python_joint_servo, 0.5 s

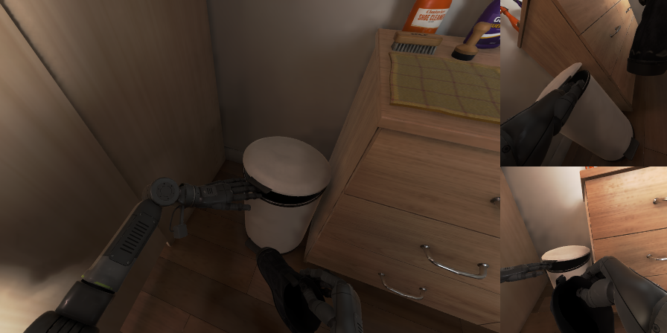R joints -1 13 -26 140 -39 -46 90, 465 -112 418, 61 49 -62, 74 -63 23, 0, tips 15 42 124, 22 54 125, 3 52 125, -12 49 121, -28 50 110. L joints 65 15 -28 68 74 -61 -62, 682 56 320, 12 -29 -95, -33 89 -32, 30, tips 55 -104 75, 27 -144 97, 4 -153 102, -17 -144 99, -39 -123 86. Torso joints 7. Base. Head 0 18. Camera 347 0 901, 66 0 -75, 0 -100 0
right.servo_j([-0.014, 0.223, -0.445, 2.450, -0.680, -0.794, 1.574])
right.gripper.move(0.000)
right.move_thumb(0.015, 0.042, 0.124)
right.move_index(0.022, 0.054, 0.125)
right.move_middle(0.003, 0.052, 0.125)
right.move_ring(-0.012, 0.049, 0.121)
right.move_little(-0.028, 0.050, 0.110)
left.servo_j([1.139, 0.270, -0.491, 1.194, 1.288, -1.071, -1.074])
left.gripper.move(0.030)
left.move_thumb(0.055, -0.104, 0.075)
left.move_index(0.027, -0.144, 0.097)
left.move_middle(0.004, -0.153, 0.102)
left.move_ring(-0.017, -0.144, 0.099)
left.move_little(-0.039, -0.123, 0.086)
torso.move(0.007)
base.move(0.000, 0.000, 0.000)
head.move(-0.002, 0.314)

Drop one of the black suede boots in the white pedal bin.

right.servo_j([0.087, 0.222, -0.476, 2.478, -0.680, -0.903, 1.564])
right.move_thumb(0.021, 0.081, 0.100)
right.move_index(0.019, 0.034, 0.114)
right.move_middle(0.005, 0.041, 0.119)
right.move_ring(-0.012, 0.046, 0.120)
left.servo_j([1.284, 0.248, -0.510, 1.252, 1.178, -1.078, -0.919])
left.move_thumb(0.056, -0.104, 0.075)
left.move_ring(-0.019, -0.146, 0.096)
left.move_little(-0.039, -0.123, 0.085)
head.move(-0.002, 0.313)
